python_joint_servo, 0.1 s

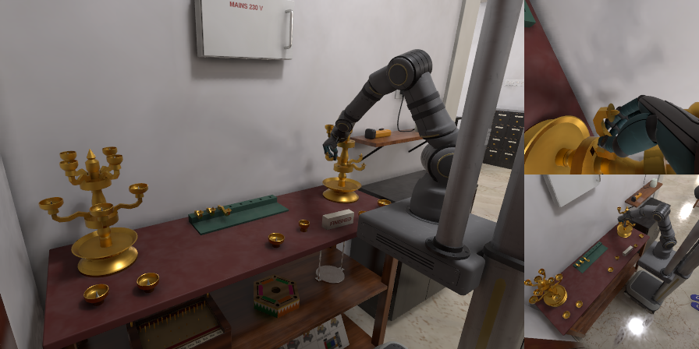R joints -43 23 -48 116 -29 10 21, 531 -61 188, 3 -43 -90, 100 3 2, 4, tips 13 32 104, 20 48 105, 5 48 105. Torso joints 561. Base. Camera -350 845 523, 80 -51 -32, -53 -85 1
arm.servo_j([-0.756, 0.397, -0.834, 2.019, -0.508, 0.175, 0.366])
arm.gripper.move(0.004)
arm.move_thumb(0.013, 0.032, 0.104)
arm.move_index(0.020, 0.048, 0.105)
arm.move_middle(0.005, 0.048, 0.105)
torso.move(0.561)
base.move(0.000, 0.000, 0.000)

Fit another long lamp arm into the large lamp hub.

arm.servo_j([-0.753, 0.407, -0.827, 2.019, -0.499, 0.176, 0.374])
arm.gripper.move(0.000)
arm.move_thumb(0.014, 0.041, 0.101)
arm.move_index(0.019, 0.043, 0.104)
arm.move_middle(0.005, 0.043, 0.103)
